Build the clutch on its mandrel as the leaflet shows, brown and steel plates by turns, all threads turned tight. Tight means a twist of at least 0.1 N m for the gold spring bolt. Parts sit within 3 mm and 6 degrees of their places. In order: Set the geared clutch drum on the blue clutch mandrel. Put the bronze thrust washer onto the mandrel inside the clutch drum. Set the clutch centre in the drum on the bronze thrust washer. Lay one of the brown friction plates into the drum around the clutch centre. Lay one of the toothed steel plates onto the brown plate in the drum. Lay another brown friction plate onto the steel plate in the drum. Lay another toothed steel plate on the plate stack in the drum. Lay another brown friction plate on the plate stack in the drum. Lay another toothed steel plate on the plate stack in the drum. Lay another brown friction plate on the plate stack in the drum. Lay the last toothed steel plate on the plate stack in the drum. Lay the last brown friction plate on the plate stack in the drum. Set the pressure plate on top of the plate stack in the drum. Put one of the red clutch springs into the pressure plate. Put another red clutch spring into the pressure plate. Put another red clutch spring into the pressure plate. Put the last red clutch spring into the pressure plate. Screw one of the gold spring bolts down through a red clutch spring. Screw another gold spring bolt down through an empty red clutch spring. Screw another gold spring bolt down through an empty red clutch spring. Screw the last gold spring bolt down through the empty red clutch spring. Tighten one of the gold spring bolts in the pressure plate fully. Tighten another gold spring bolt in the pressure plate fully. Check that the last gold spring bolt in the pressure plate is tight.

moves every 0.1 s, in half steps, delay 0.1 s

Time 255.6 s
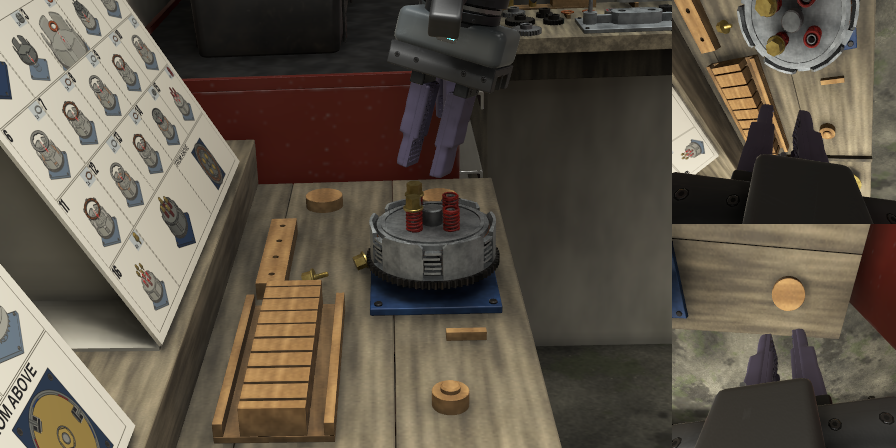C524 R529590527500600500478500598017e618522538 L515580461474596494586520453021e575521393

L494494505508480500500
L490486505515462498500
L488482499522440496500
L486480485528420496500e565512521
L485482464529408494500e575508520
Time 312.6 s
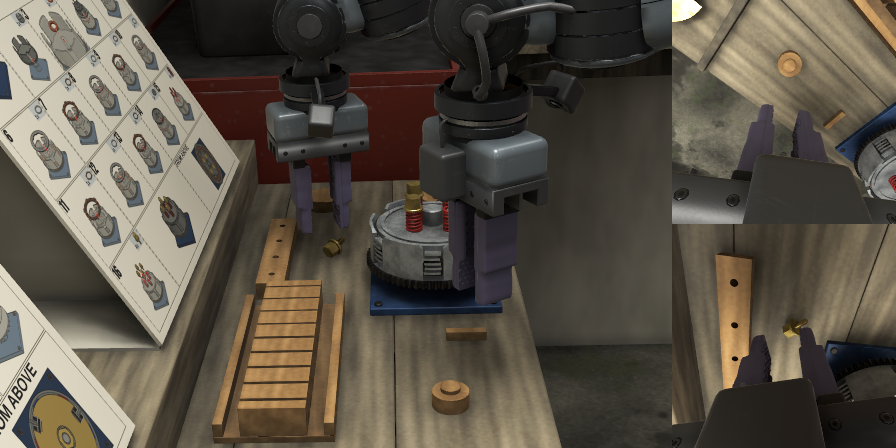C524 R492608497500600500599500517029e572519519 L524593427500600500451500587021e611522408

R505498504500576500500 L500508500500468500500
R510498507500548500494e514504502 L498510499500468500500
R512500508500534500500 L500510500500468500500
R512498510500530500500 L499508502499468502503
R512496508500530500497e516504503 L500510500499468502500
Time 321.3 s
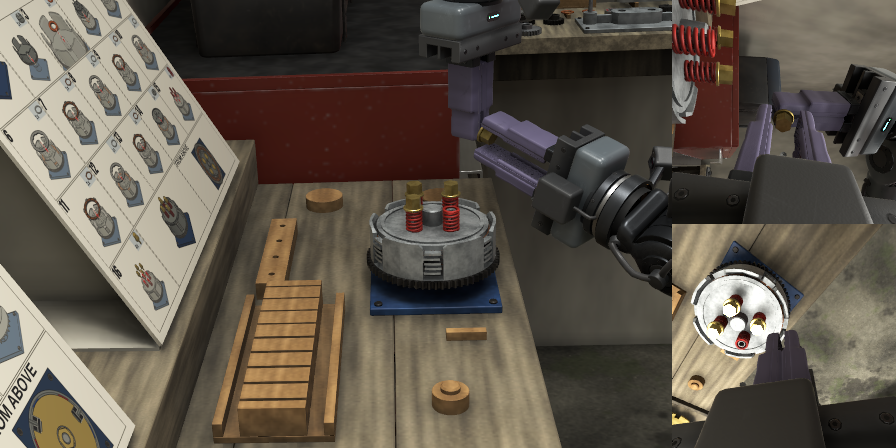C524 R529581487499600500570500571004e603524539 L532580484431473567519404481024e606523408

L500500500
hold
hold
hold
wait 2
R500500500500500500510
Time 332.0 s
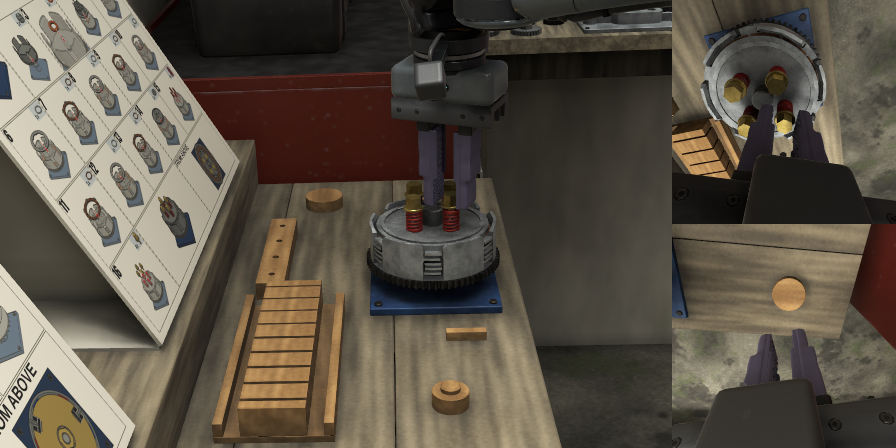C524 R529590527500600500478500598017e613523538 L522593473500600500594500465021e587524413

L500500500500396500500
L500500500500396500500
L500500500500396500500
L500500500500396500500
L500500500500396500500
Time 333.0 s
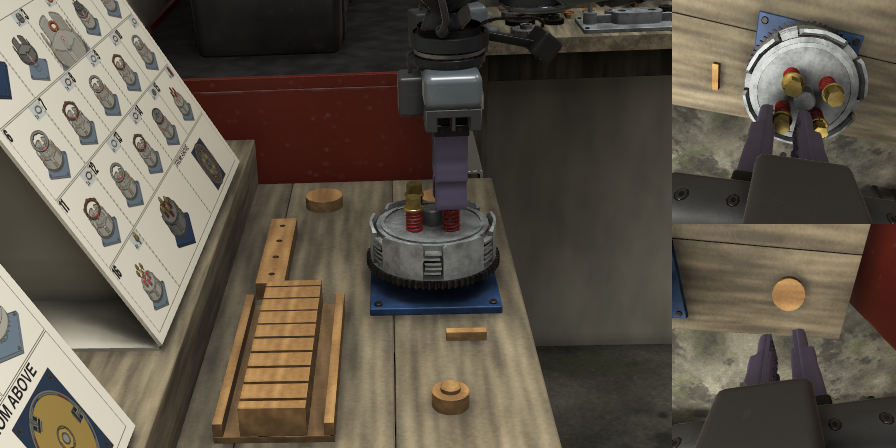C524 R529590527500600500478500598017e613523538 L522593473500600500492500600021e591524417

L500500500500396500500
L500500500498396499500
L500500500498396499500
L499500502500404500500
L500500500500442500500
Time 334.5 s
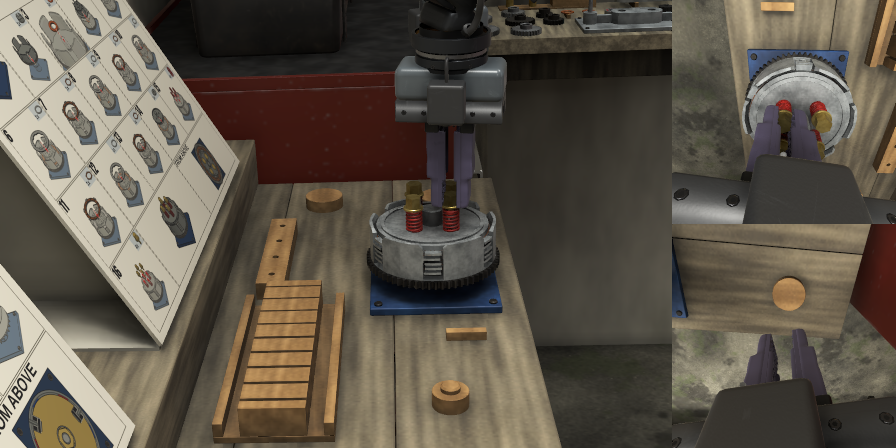C524 R529590527500600500478500598017e613523538 L523593473499600500402500521012e590523429

L498500499500508500500
L498500499500546500500
L498500501500584500500
L498500501500602500500
L498500499500606500500
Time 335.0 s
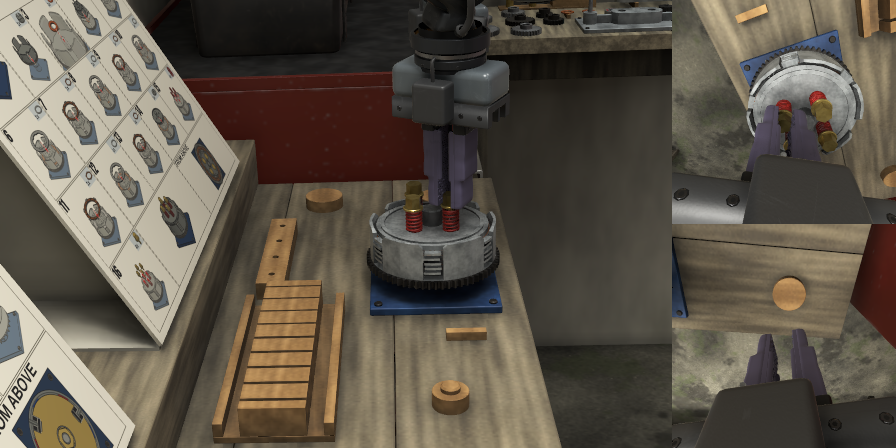C524 R529590527500600500478500598017e613523538 L523593473500600500420500560012e590524425

L498500499499606502500
L498500499499606502500
L498500501499606502500
L498500501499604502500
L498500501499606502500
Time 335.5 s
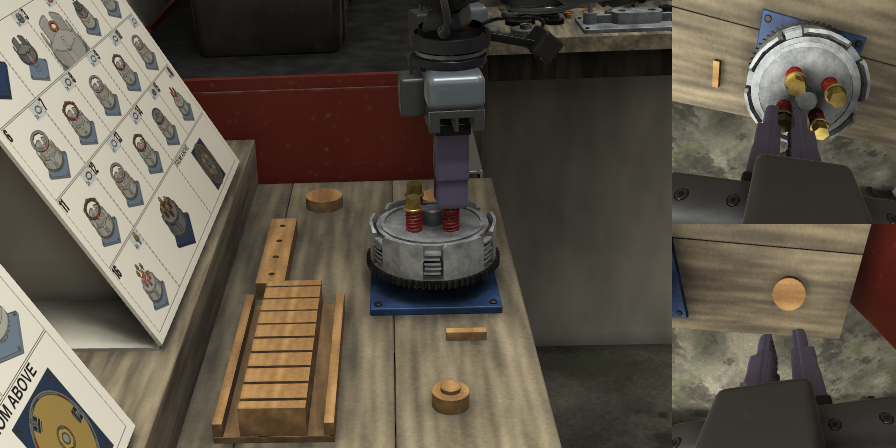C524 R529590527500600500478500598017e613523538 L523593473500600500508500600012e591524417

L498500501500606500500
L498500501500606500500
L498500501499606502500
L498500501499606502500
L498500501500606500500
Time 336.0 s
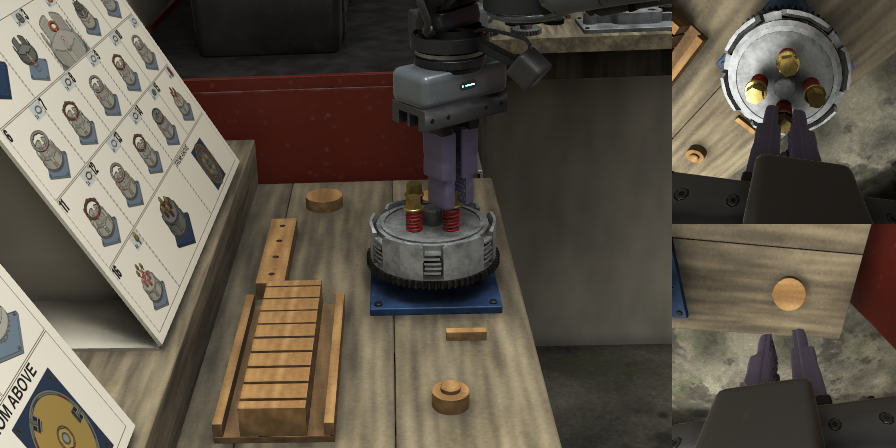C524 R529590527500600500478500598017e613523538 L523593473500600500589500546012e590525414

L498500501502604501500
L499500502502604501500
L498500501499606502500
L498500501499606502500
L498500501502606501500
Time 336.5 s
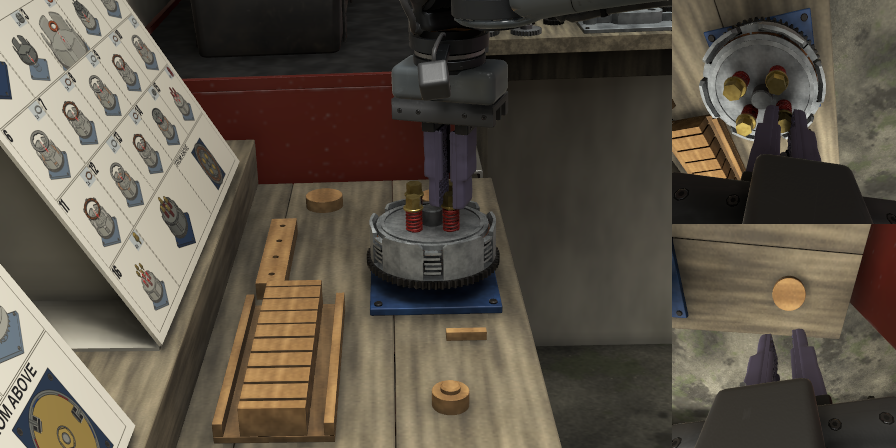C524 R529590527500600500478500598017e613523538 L523593473500600500586500449012e586524413

L498500501500606500500e479500500
L499500502500604500500
L500500500502604501500
L498500499502606501500
L498500501499606502500
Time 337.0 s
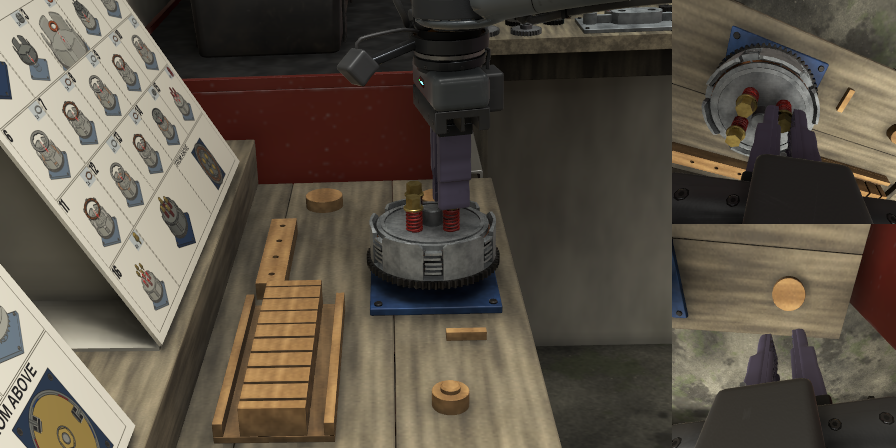C524 R529590527500600500478500598017e613523538 L523593473501600500513500401012e580524413

L498500501499604502500
L498500499500596500500e451488488
L498500499500560500500
hold
hold
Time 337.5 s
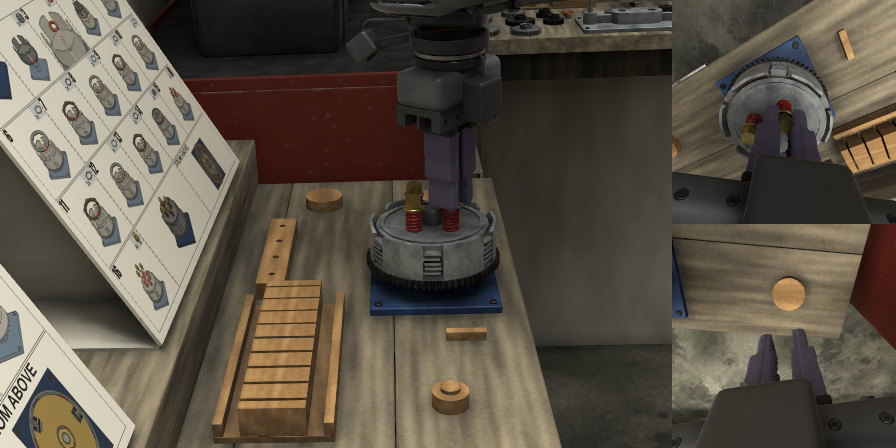C524 R529590527500600500478500598017e613523538 L523593473500600500433500426012e568522410

L500500500500500500510
L500500500500500500509
hold
hold
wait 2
L499500502500492500500
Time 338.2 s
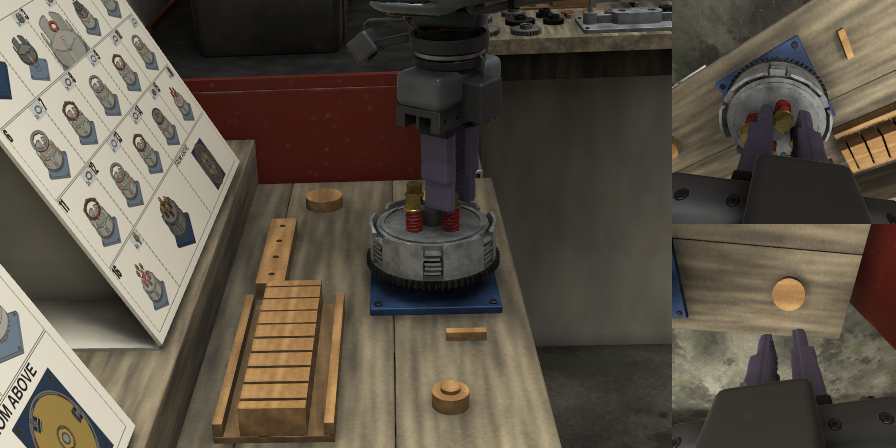C524 R529590527500600500478500598017e613523538 L523593473500600500433500426021e568521410

L499500502500456500500
L500500500500416500500e549512512
L502500499500398500500
L502500499500396500500
L498500499499396502500
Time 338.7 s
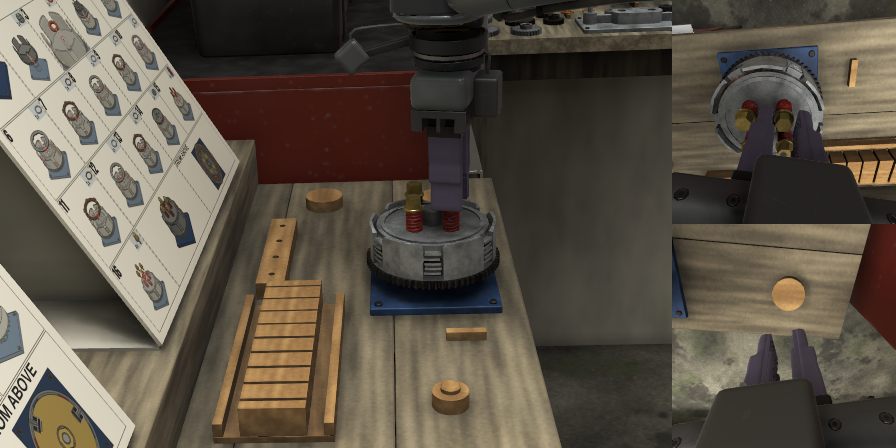C524 R529590527500600500478500598017e613523538 L523593473501600500480500402021e576523412

L498500499499396502500
L500500500500396500500
L500500500500398500500
L500500500500396500500
L500500500500396500500
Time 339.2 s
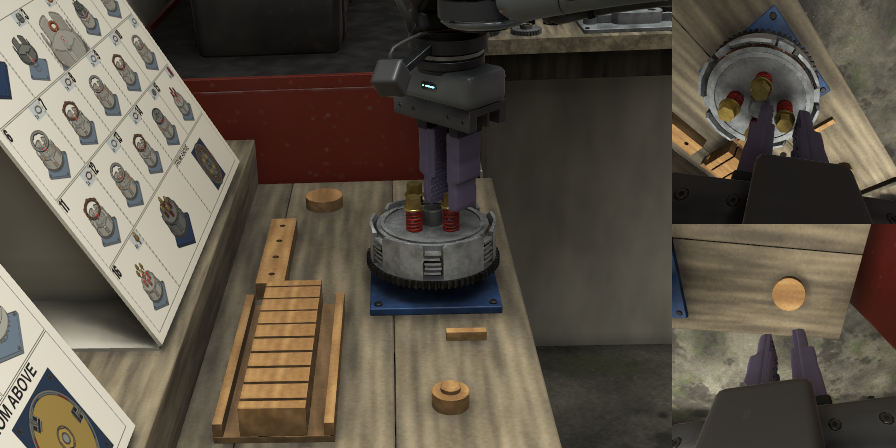C524 R529590527500600500478500598017e613523538 L522593473501600500572500431021e585525413

L499500502500396500500
L500500500499396502500
L500500500498398501500
L500500500500398500500
L499500502500396500500
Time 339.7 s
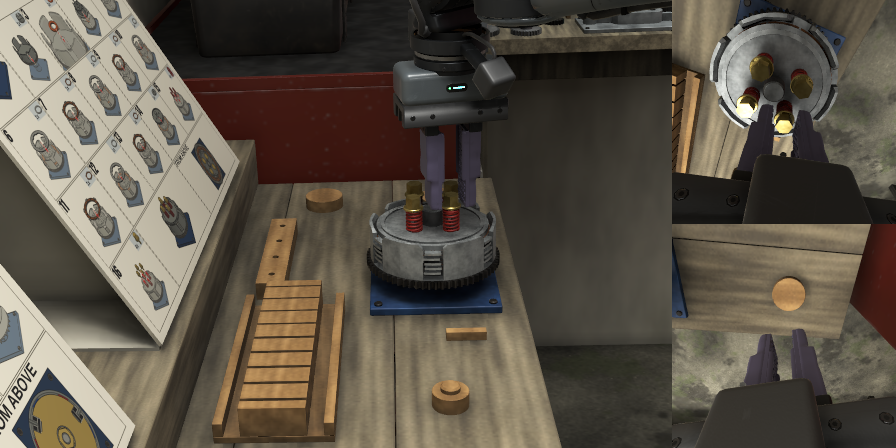C524 R529590527500600500478500598017e613523538 L523593473500600500597500524021e589525413

L500500500500396500500
L498500499500396500500
L500500500500396500500
L500500500500396500500
L500500500500396500500
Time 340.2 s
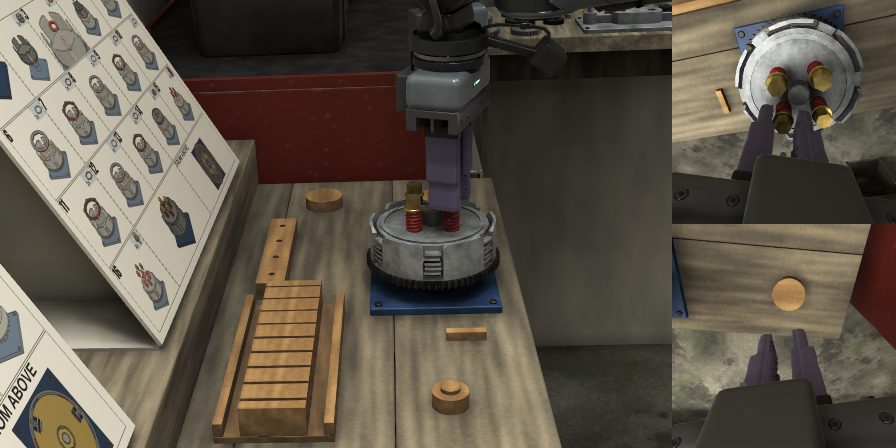C524 R529590527500600500478500598017e613523538 L522593473500600501532499595021e591525416

L500500500498396499500
L500500500498396499500
L500500500500396500500e494496534
L500500500500396500500
L500500500500398500500
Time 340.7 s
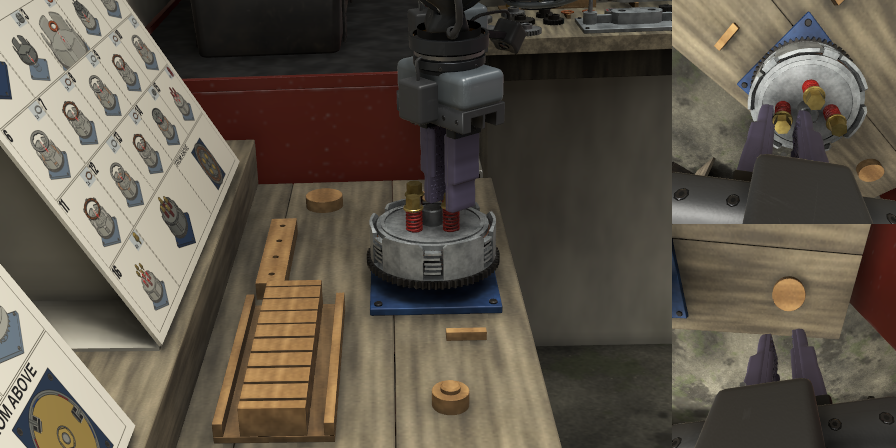C524 R529590527500600500478500598017e613523538 L522593473500600500436500577021e590524422

L501500498498404499500
L500500500498440499500
hold
hold
L501500498500502500479
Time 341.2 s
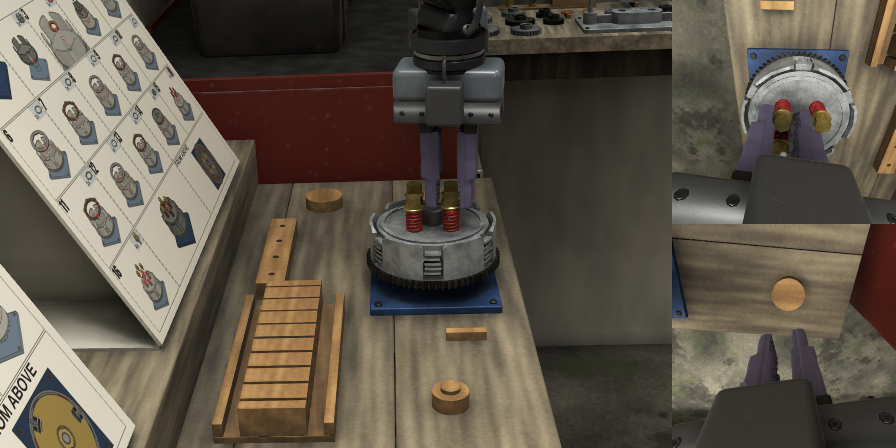C524 R529590527500600500478500598017e613523538 L522593473500600500402500521021e590523430

L500500500
hold
hold
hold
hold
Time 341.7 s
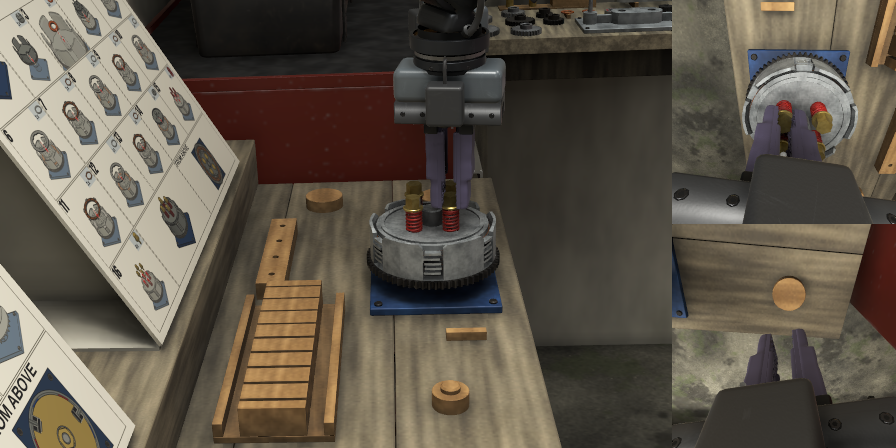C524 R529590527500600500478500598017e613523538 L523593473500600500402500522012e590523430

L498500499499506502500
L498500499499544502500
L498500501500584500500
L498500501500602500500
L498500501499606502500
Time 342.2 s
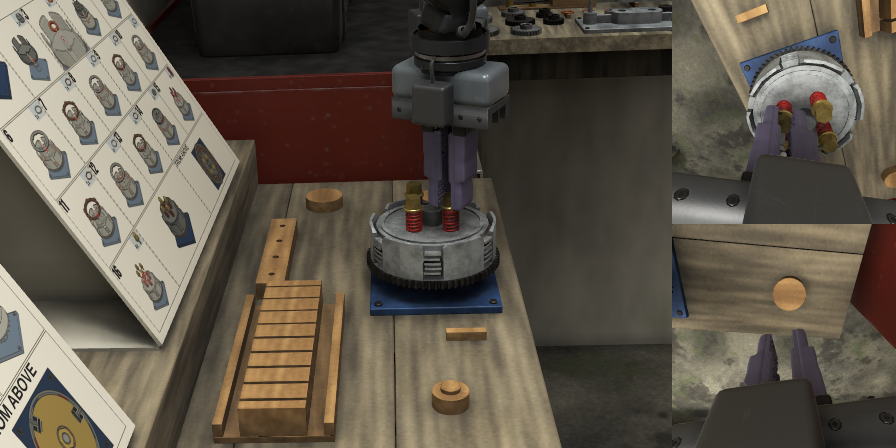C524 R529590527500600500478500598017e613523538 L523593473500600500420500560012e590524426

L498500499499606502500
L498500501500606500500
L498500501500606500500
L498500501499606502500
L498500501499606502500
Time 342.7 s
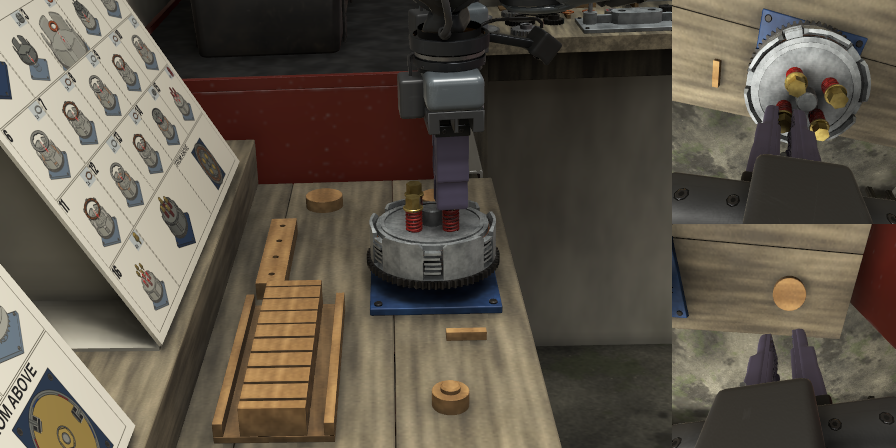C524 R529590527500600500478500598017e613523538 L523593473500600500498500600012e590525418

L498500501500606500500
L498500501502606501500
L498500501501606502500
L498500501499604502500
L498500501500604500500
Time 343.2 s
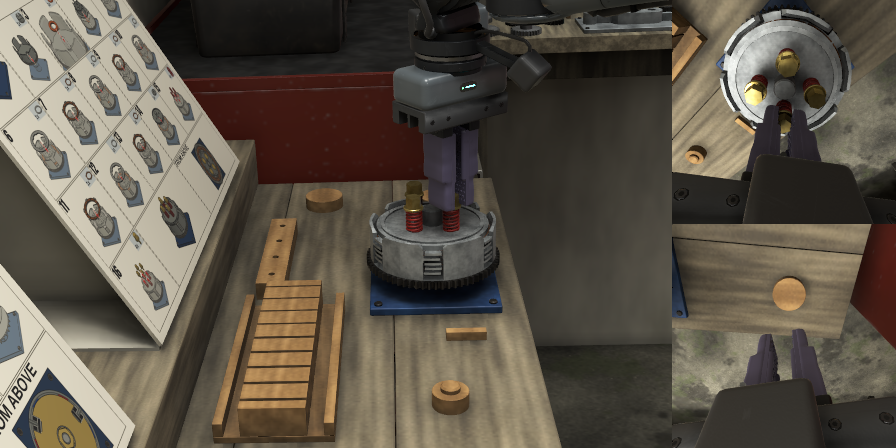C524 R529590527500600500478500598017e613523538 L523593473500600500584500554012e590525414

L498500501502606501500
L498500501502606501500
L498500501499606502500
L498500501499606502500
L498500501502606501500
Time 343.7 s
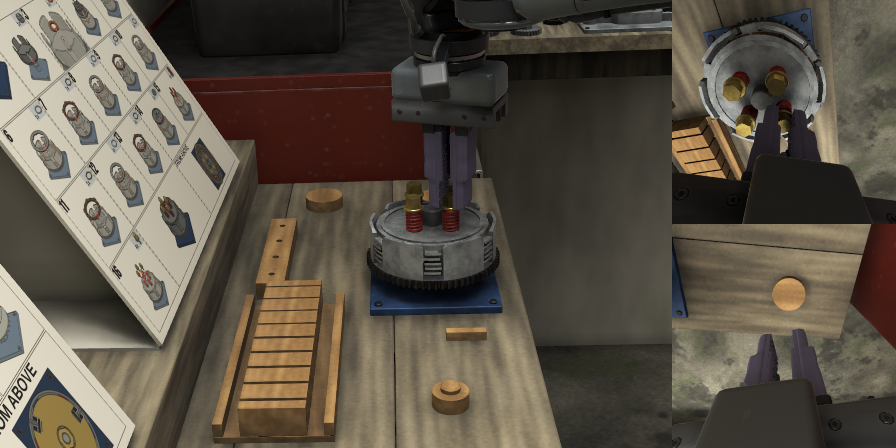C524 R529590527500600500478500598017e613523538 L523593473500600500586500449012e587525413

L498500501500604500500
L498500501499604502500
L498500499502606501500
L498500499502606501500e466494494
L498500501499606502500
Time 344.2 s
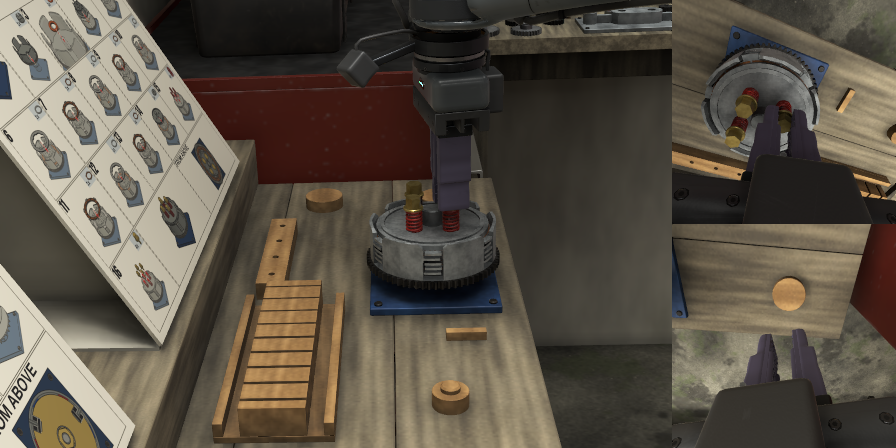C524 R529590527500600500478500598017e613523538 L523593473501600500503500400012e579524413

L498500501499606502500
L498500499500598500500
L498500499500560500500e471492492
L498500499500520500500
hold
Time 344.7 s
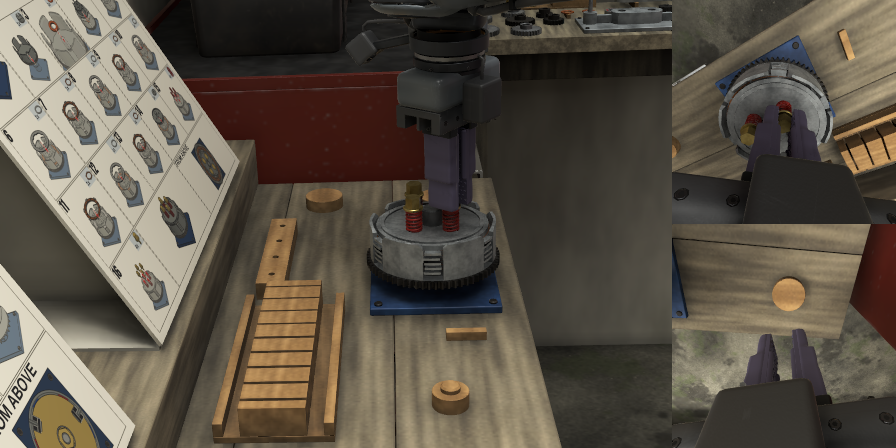C524 R529590527500600500478500598017e613523538 L523593473500600500433500426012e568521410

hold
L500500500500500500510
L500500500500500500509
hold
hold
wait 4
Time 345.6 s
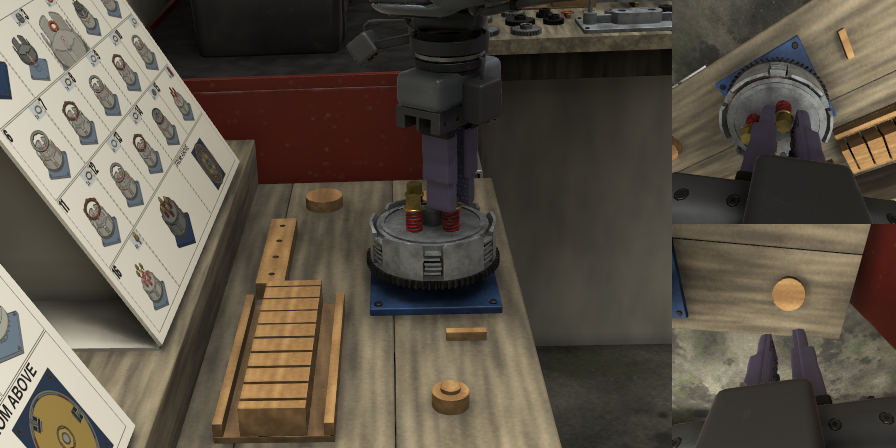C524 R529590527500600500478500598017e613523538 L523593473500600500432500426021e568521410

L500500500500492500500
L499500502500456500500
L499500502500416500500
L502500501500398500500
L501500498499396502500
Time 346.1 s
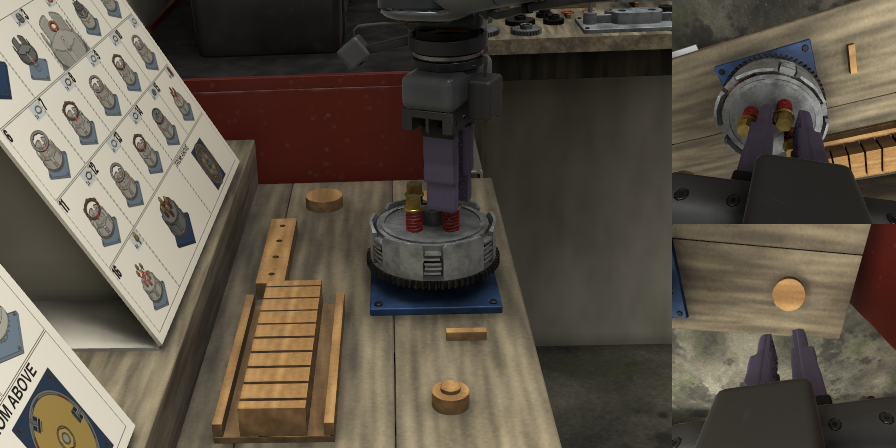C524 R529590527500600500478500598017e613523538 L522593473501600500461500408021e573523412

L500500500499396502500
L500500500500396500500
L500500500500396500500
L500500500500396500500
L500498500499396502500
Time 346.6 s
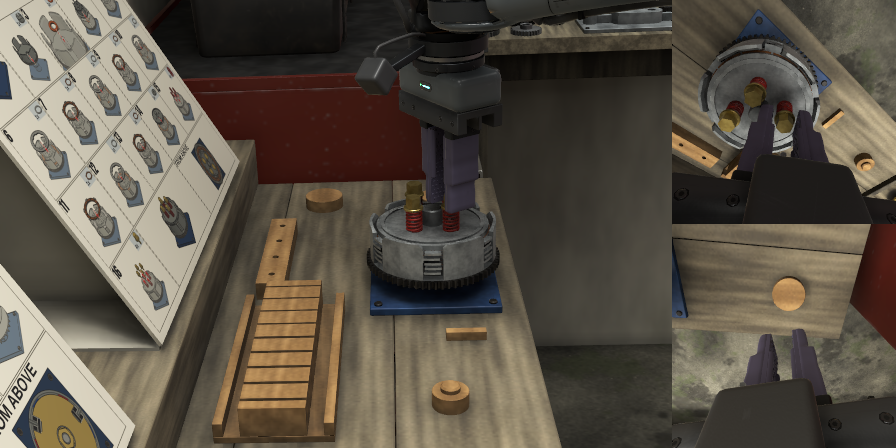C524 R529590527500600500478500598017e613523538 L523593473501600500557500418021e583524413

L500500500500398500500
L498500499500398500500
L500500500498396499500
L500500500498396499500
L500500500499396502500
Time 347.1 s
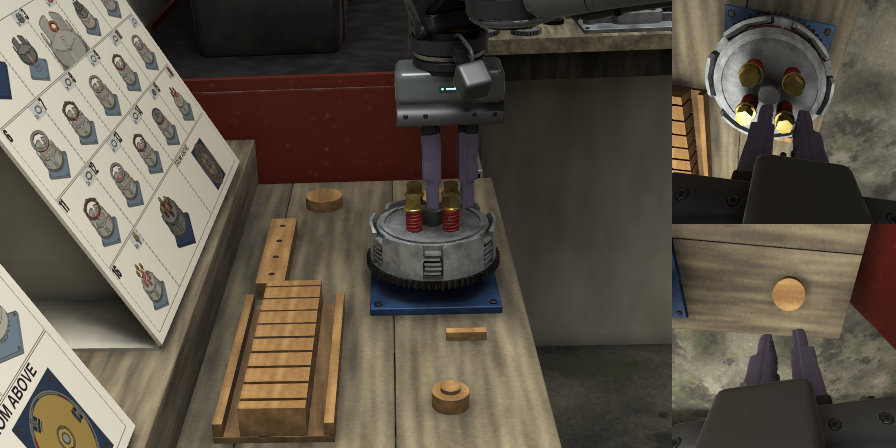C524 R529590527500600500478500598017e613523538 L522593473501600500600499504021e589525413

L500500500499396502500
L500500500500398500500
L499500502500396500500
L500500500500396500500
L500500500500396500500
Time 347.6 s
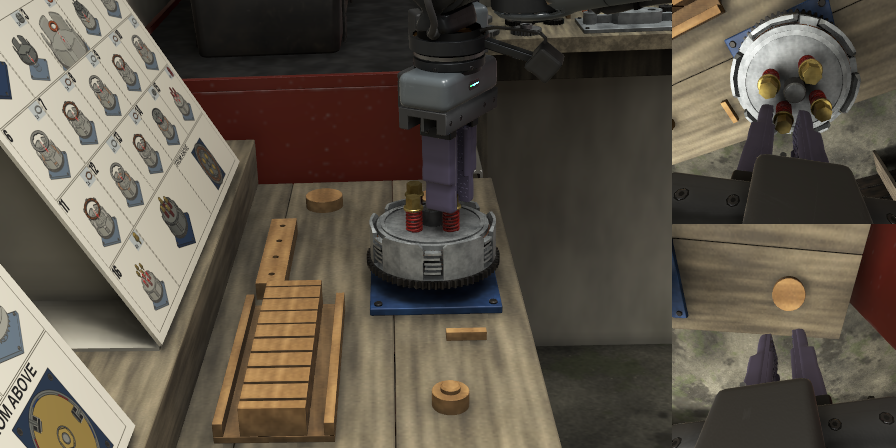C524 R529590527500600500478500598017e613523538 L523593473500600500550500587021e591525415

L500500500500396500500
L500500500500396500500
L498500499498396499500
L498500499498398499500e490498533
L500500500500396500500
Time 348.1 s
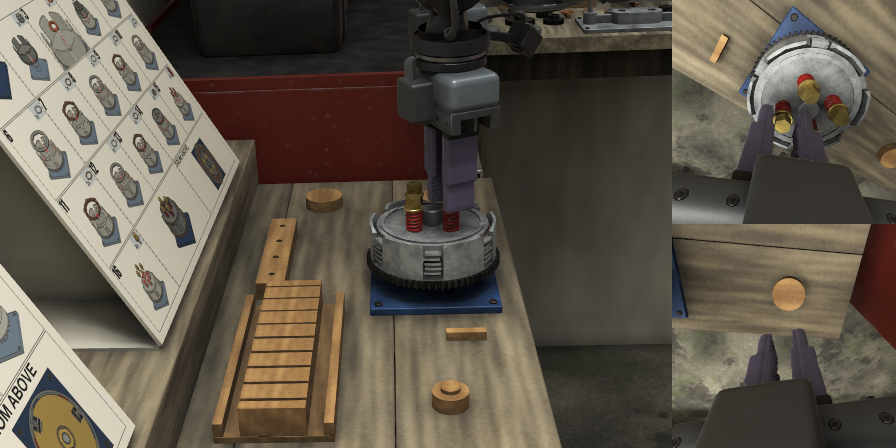C524 R529590527500600500478500598017e613523538 L522593473500600500453500588021e590524420

L502500501500396500500
L501500498498404499500
L498500499498442499500
L500500500498482499500
hold
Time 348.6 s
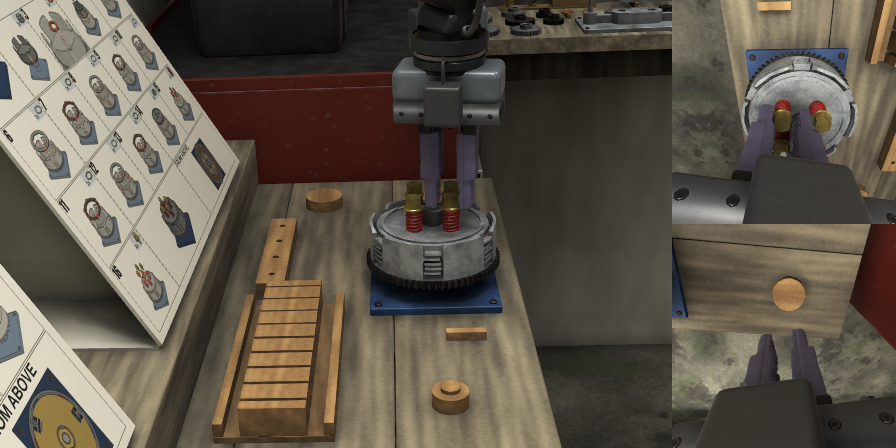C524 R529590527500600500478500598017e613523538 L522593473500600500403500522021e590523430

L500500500499500502479
hold
hold
hold
hold
